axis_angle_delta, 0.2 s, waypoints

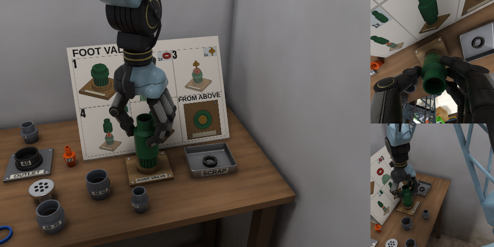R 579 215 124, 0 0 -100, 43 -90 0, 51, tips 0 -34 175, 30 24 176, 0 40 179, -30 26 177. Camera 163 -248 548, 65 53 -55, 63 -78 0

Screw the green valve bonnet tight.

position: 0.1 -0.1 0.0; rotation: 0.01 0.02 -1.00 25.5; gripper: 3.6; thumb: 0.0 2.8 -1.0; index: 0.0 -0.8 -0.2; middle: 0.0 -2.5 -0.5; ring: 0.0 -0.9 -0.2
